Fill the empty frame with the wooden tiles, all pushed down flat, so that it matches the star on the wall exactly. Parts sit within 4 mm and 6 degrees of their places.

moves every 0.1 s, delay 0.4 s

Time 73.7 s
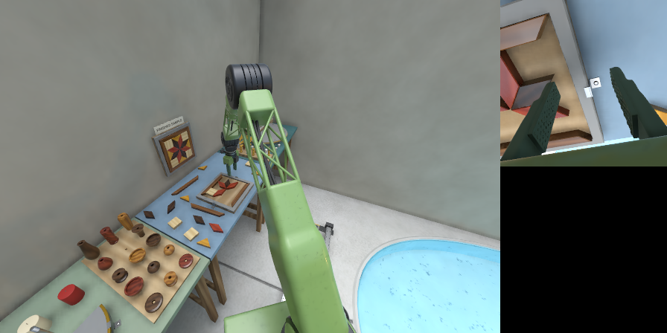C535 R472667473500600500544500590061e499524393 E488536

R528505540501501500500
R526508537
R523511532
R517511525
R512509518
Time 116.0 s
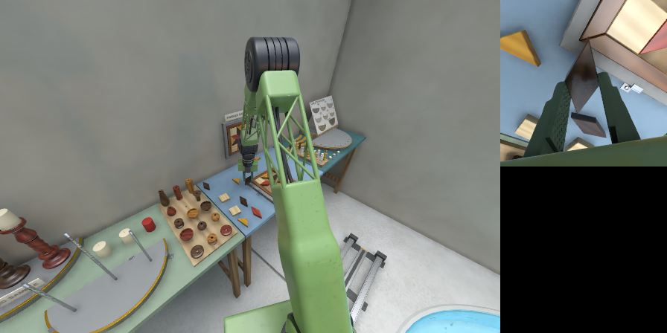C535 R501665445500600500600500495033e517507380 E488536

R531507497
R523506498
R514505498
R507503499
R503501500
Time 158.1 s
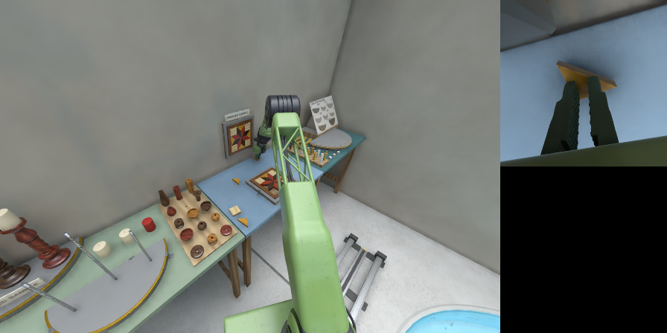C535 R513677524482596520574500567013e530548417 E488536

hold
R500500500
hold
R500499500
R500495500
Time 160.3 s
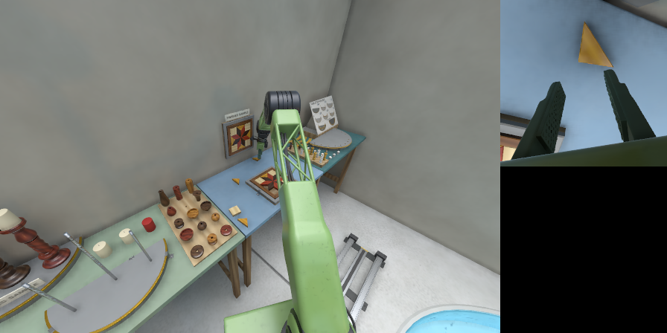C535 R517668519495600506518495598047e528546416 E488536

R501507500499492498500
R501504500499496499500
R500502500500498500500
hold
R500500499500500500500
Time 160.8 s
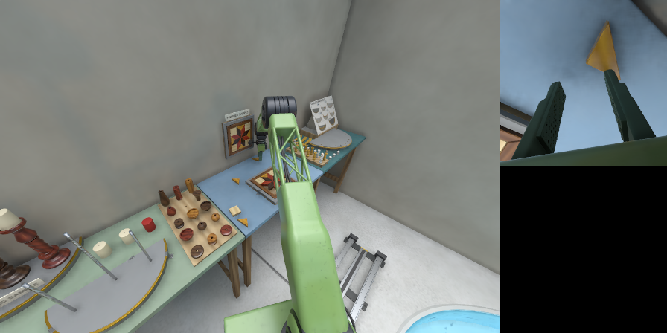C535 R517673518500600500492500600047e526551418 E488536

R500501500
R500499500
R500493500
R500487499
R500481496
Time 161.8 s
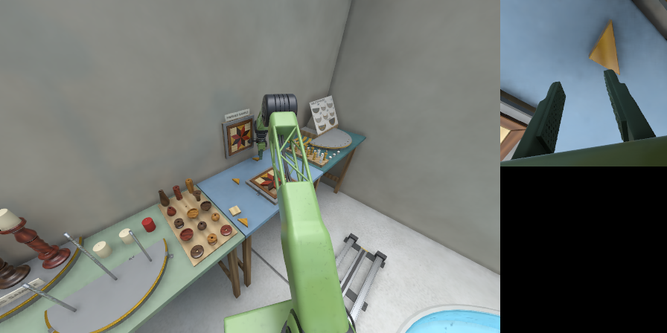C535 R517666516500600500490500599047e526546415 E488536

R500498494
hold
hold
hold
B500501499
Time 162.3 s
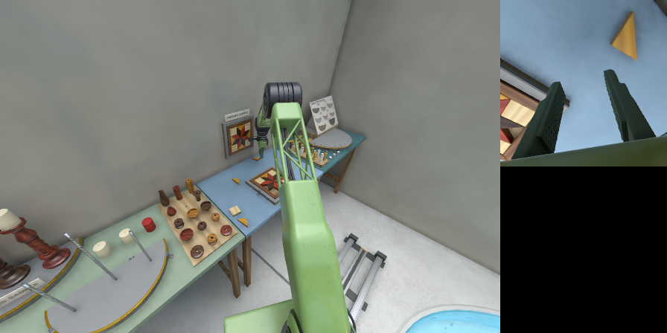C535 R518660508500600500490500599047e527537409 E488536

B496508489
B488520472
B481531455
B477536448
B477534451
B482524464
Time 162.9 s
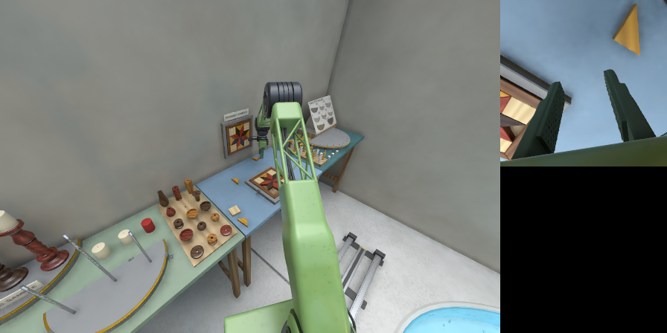C535 R518661508500600500490500599047e527537409 E488536

B491511483
hold
hold
hold
hold
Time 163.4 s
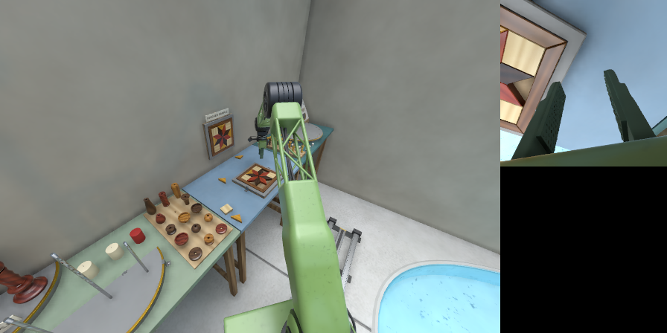C535 R518660508500600500490500599047e527537410 E488536

hold
hold
R497501501500502500466
R494502504501504501500
R488504507501508502500
R482505511501512503500
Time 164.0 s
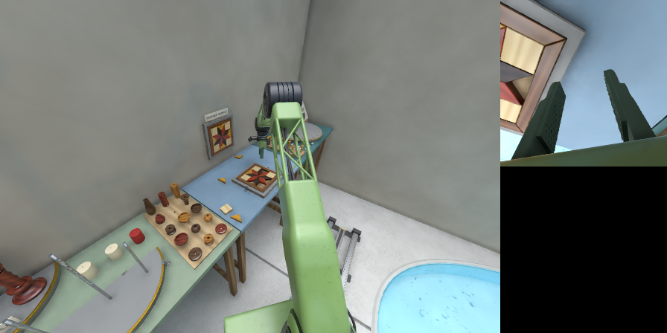C535 R518661508500600500490500599047e527537409 E488536

R473508515502514504500
R467510519503516505500
R462511521503517505500
R460512524503517506500
R459511524503516507500
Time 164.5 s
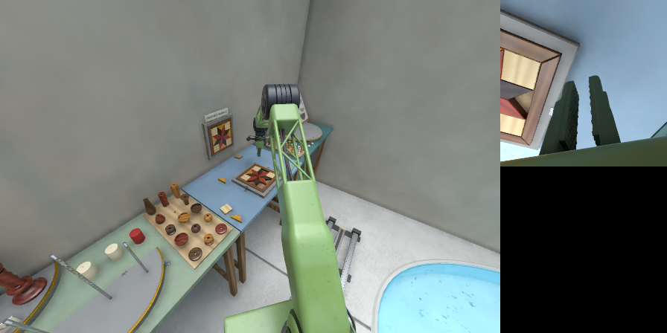C535 R511662512497600502504498600013e523541412 E488536

R459511523503516507500
R462511522502516507500
R467510520501516507500
R474508516501515506500
R481505511500512504500
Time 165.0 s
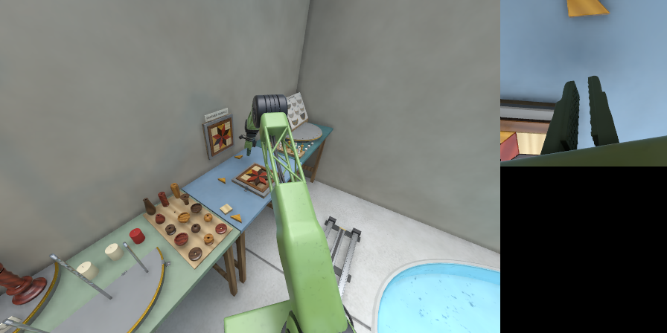C535 R490668523488599509535496594013e514552418 E488536

R489502506500507503500
R494502503500504502500
hold
hold
R500500500
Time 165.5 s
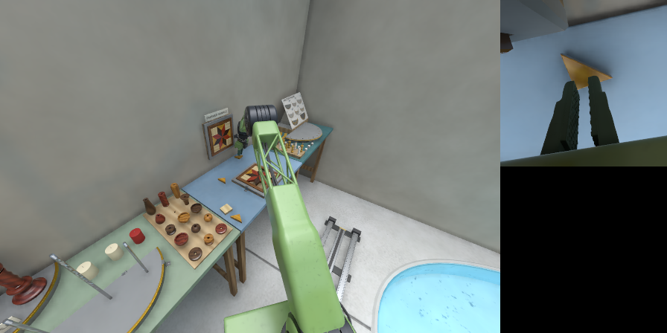C535 R476672532482597514559499581013e508561421 E488536

hold
R500501500
R499504501
R499508502
R499510502
R499508501
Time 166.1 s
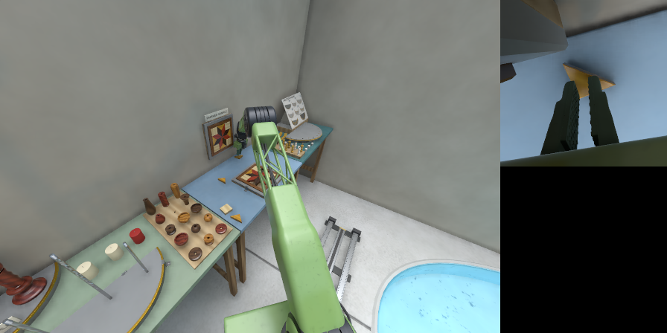C535 R475673533481597515560500580013e508561421 E488536

R499505500
R500503500
R501502499
R503502498
R506502495
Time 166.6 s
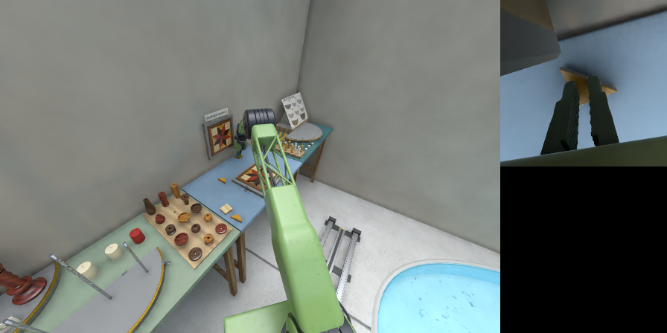C535 R474677533481597515560500580013e508564423 E488536

R510502493
R513503490
R514503489
R511502492
R507500496
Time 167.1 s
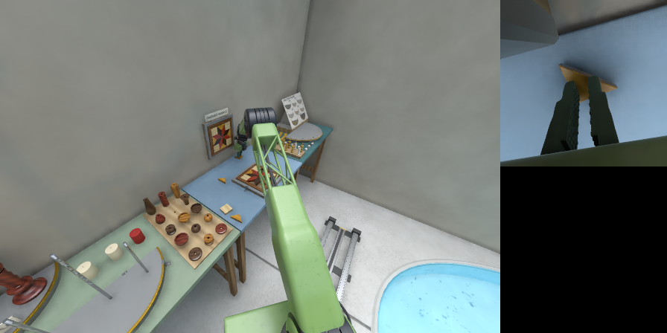C535 R477677532481597515560500580013e509562422 E488536

R503499498
hold
hold
hold
R500495500
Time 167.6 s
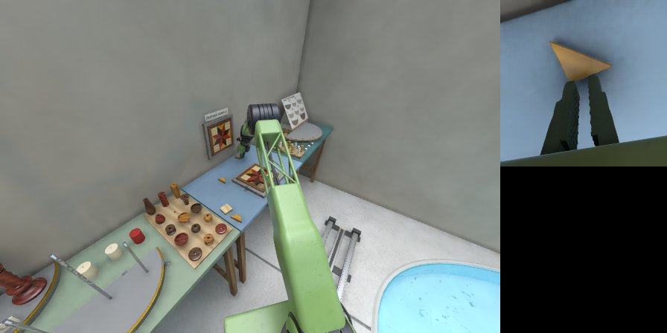C535 R481677528480597515560500580013e512558420 E488536

R500490500
R500486500500498499500
R500485500501496498500
R500486499501492498500
R501486499501487497534
R502491499500484495500
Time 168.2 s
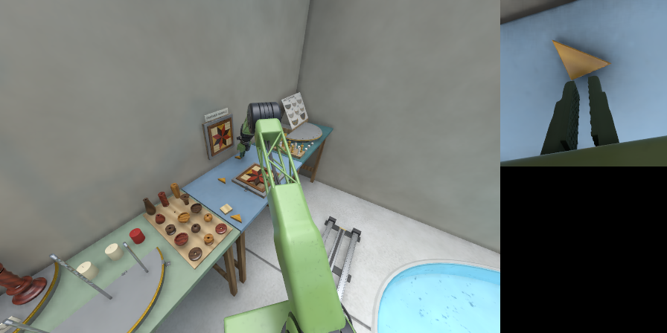C535 R481674528481597514559500580013e512556419 E488536

R501493498500483494500
R501497498499482494500
R502499498499482494500
R502501498499482494500
R502501498499482494500
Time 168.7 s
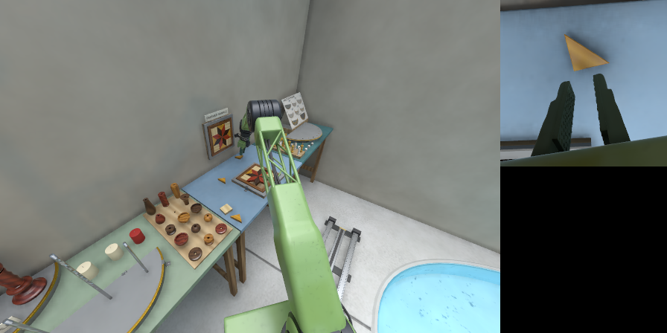C535 R482668527485598511538495592038e511554418 E488536

R502503498498482494500
R501505498498482494500
R501508498498482495500
R501509498498483496500
R501511499498485497500
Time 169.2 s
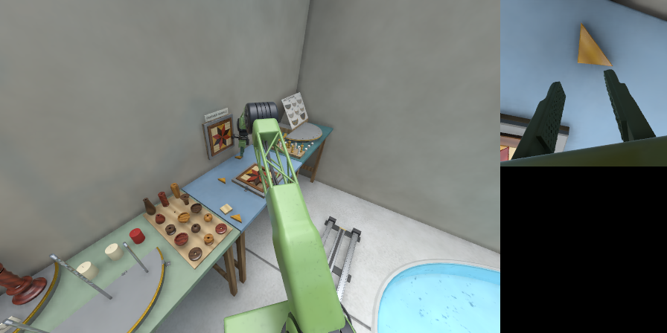C535 R483668526493600505504495600047e509557419 E488536

R501510499498487498500
R501507499499491498500
R500504500500496499500
hold
hold
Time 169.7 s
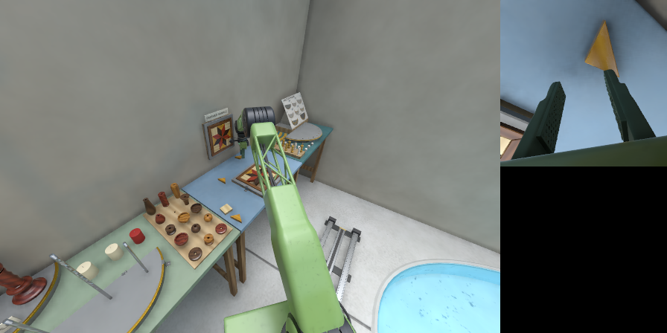C535 R484673525499600500474499597047e507563422 E488536

R500499500500500500500
hold
hold
R500496500
R500492500
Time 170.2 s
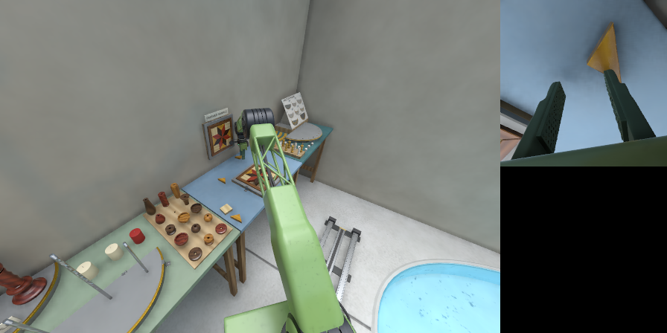C535 R484674525500600500470500595047e506563422 E488536

R499488499
R496488498
R492496497500499500500
R490505497500499500540
R492508498500500500540
R495504498500500500540
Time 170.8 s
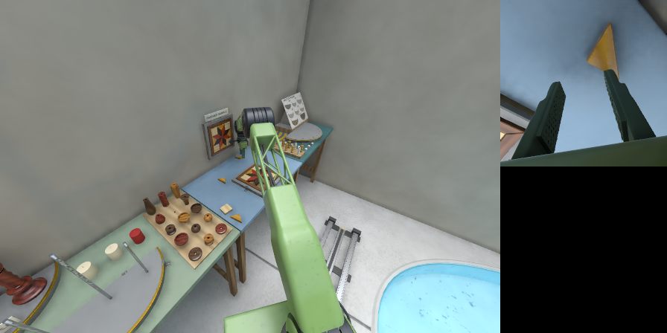C535 R483670525500600500470500595047e506561421 E488536

R498502499500500500540
R499501500500500500527
hold
hold
hold
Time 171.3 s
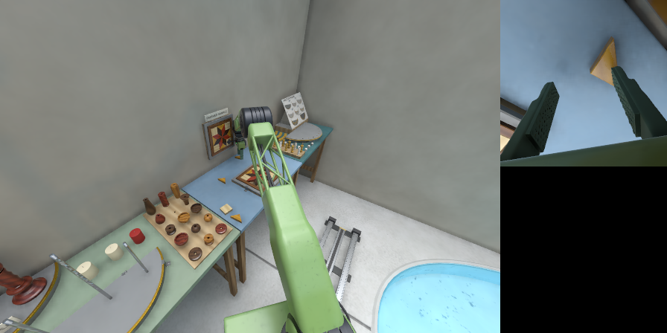C535 R479671524500600500469500595079e504562420 E488536

hold
R501504500
R501508500
R500509501
R500506500
R500504500
R500503500500500500484
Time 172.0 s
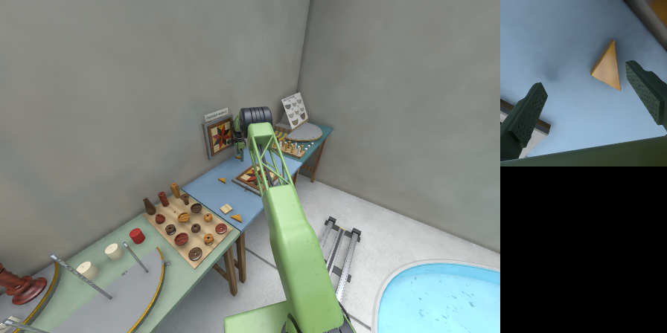C535 R479672524500600500469500595099e504562421 E488536

R500504500
R500503500500500500469
R500503500
R500504500500500500475
R500504500
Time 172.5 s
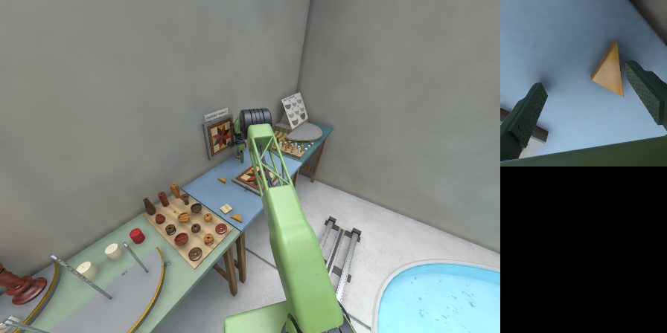C535 R479676524500600500469500595095e504564421 E488536

R500503500
R500502500500500500475
hold
hold
hold
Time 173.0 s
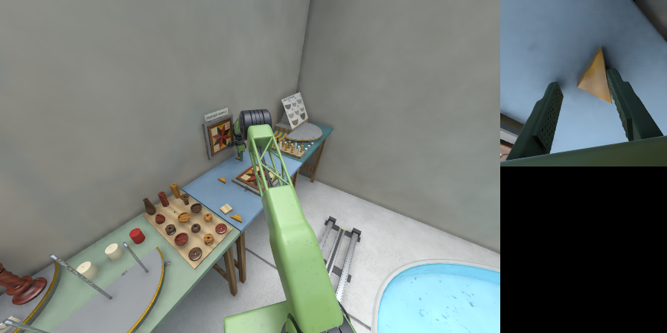C535 R479677524500600500469500595051e504565422 E488536

hold
hold
R500500500500500500490
hold
hold
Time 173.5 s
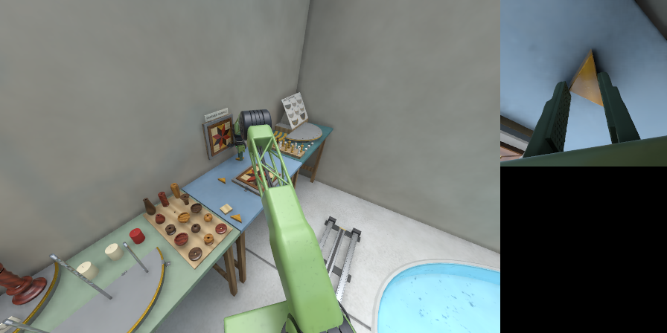C535 R479678524500600500469500595033e503565422 E488536

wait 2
R500494500
R500487499
R502482497500502500500
R505481495500504500500
R511482490500509500500
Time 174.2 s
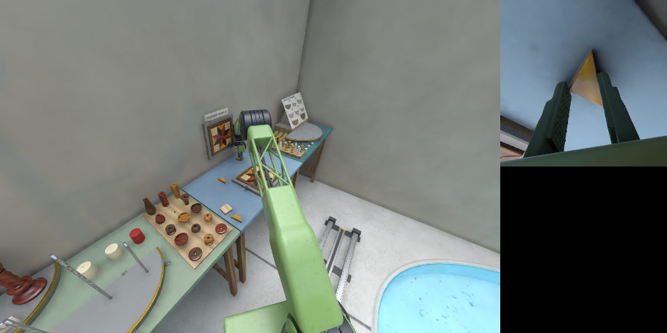C535 R479677524500600500469500595033e504565422 E488536

R516484484500513500500
R522487477499516500500
R527491472499517500500
R531496468500518500500
R533498466500518500500
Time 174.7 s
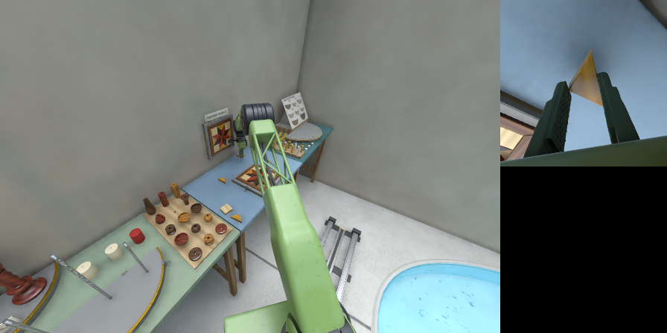C535 R484668519500600501482499598033e506554417 E488536

R535499465499518500500
R535500465499519500500
R534501465500519500500
R534502466500518500500
R531504468499518500500
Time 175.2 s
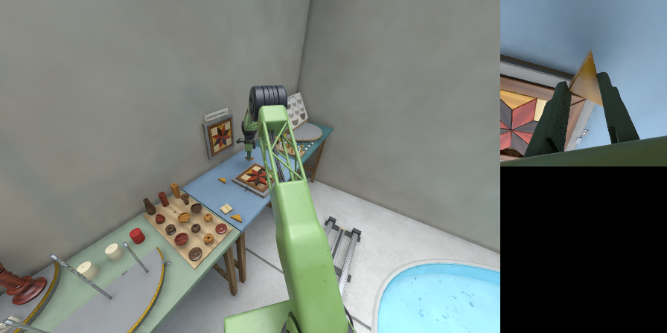C535 R501665502500600500515500599033e516537408 E488536

R528506472499518500500
R521506478499516499500
R516505484500513499500
R509505490500508500500
R505503495500504500500
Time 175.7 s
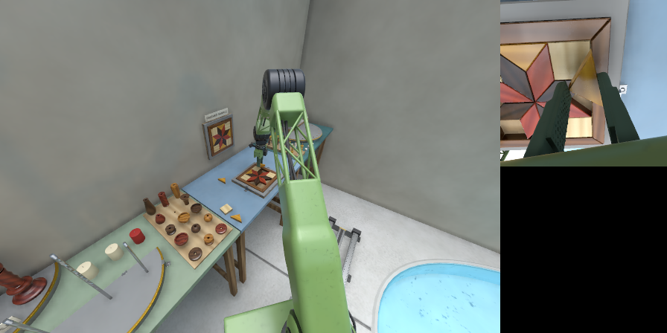C535 R518667485500600501548500587033e527525400 E488536

hold
R500500500
hold
R500500500
hold
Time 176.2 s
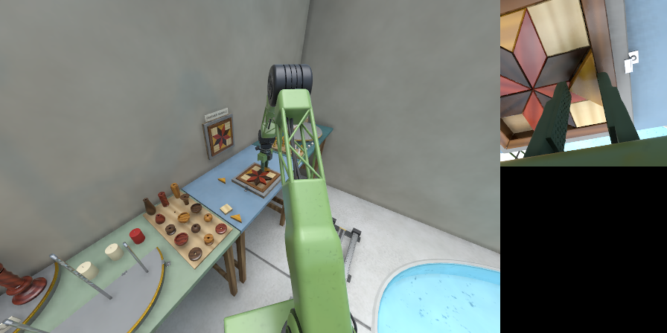C535 R523669480500600500560499580033e529523399 E488536

R500501500
R499502500
R499504500
R500505500
R500505500
R500505500
R500505500
R500505500
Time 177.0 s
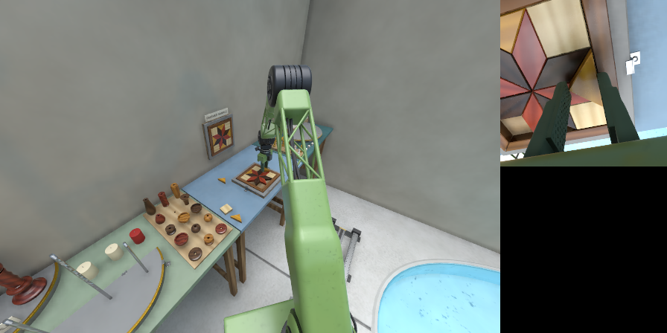C535 R523671480500600501560499580033e529524400 E488536

R500503500
R500501500500500500510
R500500500500500500505
hold
hold
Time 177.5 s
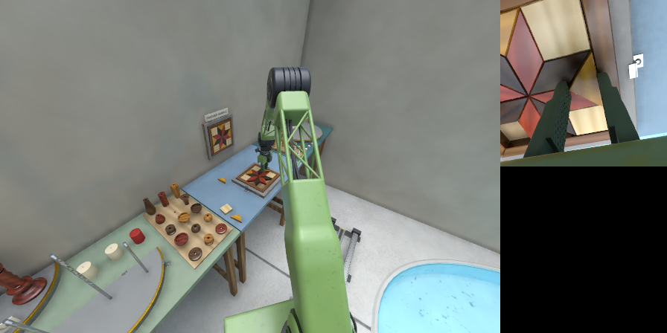C535 R523673480500600500560499580033e529525401 E488536

R500500500500500500475
hold
hold
hold
hold
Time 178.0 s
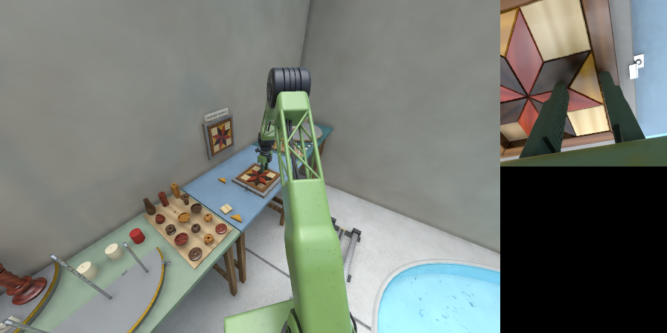C535 R523673480500600500560499580031e529525401 E488536

R500502500
R500504500
R500505500
R500504500
hold
R500502500
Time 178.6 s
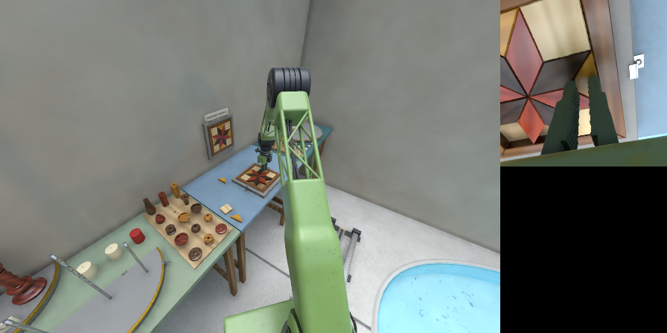C535 R523674480500600500560499580013e529526401 E488536

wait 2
R500499500
R499495500
R496490499
R492488498
R484489496
R476490493500500500534
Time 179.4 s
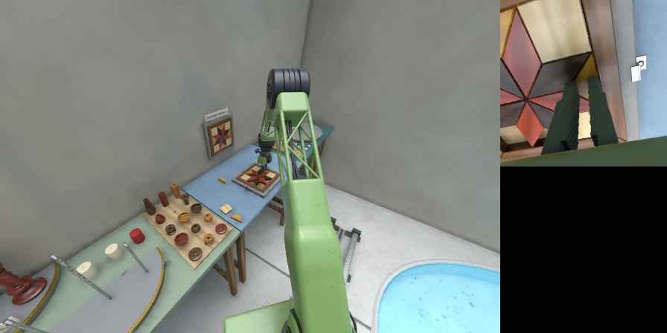C535 R523674480500600500560500580013e529526401 E488536

R465492491
R457494489
R451498487
R448500486
R446501486
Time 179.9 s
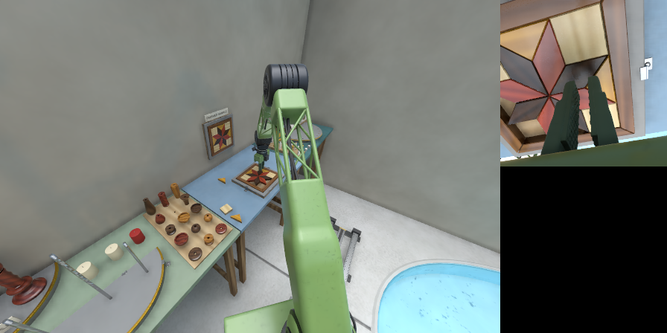C535 R514668477500600501560499580020e522522397 E488536

R446501486
R446501486
R446504486
R450508487499499501500
R457510489
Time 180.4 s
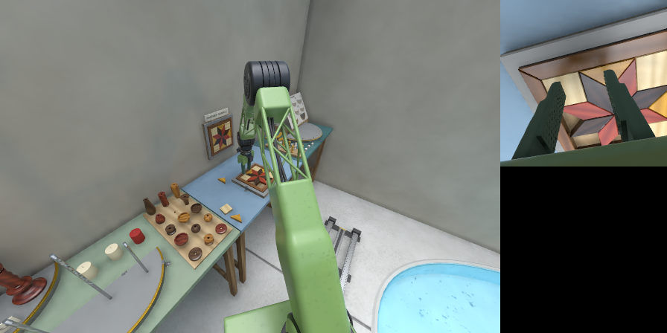C535 R486668470501600501560499580047e505521392 E488536

R467511491
R475509493
R485507496500500500500
R492504498
R497502500
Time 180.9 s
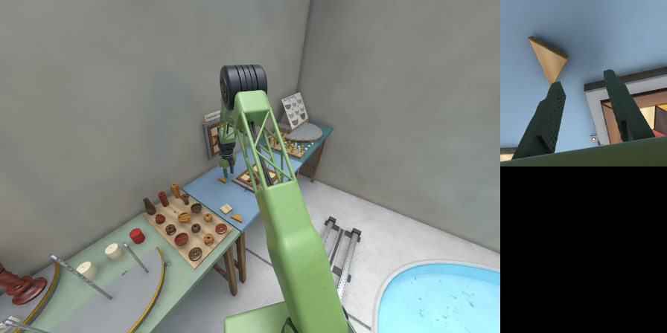C535 R460671463500600500559500580047e489524390 E488536

hold
R500500500
hold
hold
hold
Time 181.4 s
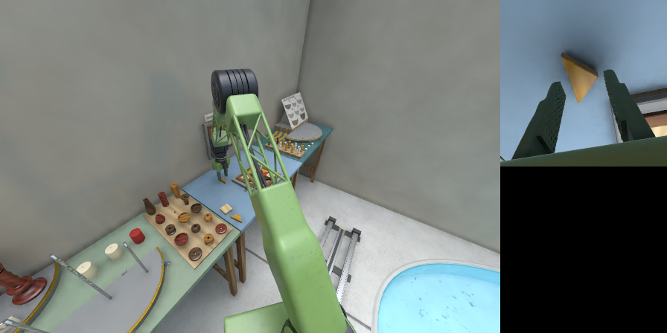C535 R454674462500600500559500580047e486526390 E488536

R501505500
R501510500
R501510500
R500506500501500500479
R500503500
R500502500
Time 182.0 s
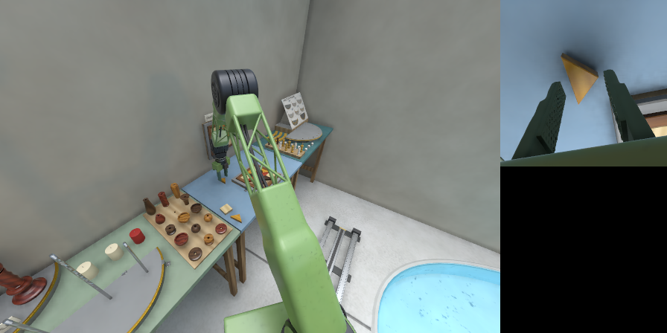C535 R454675462500600500559500580047e486527391 E488536

hold
hold
hold
hold
R500494500500500500490
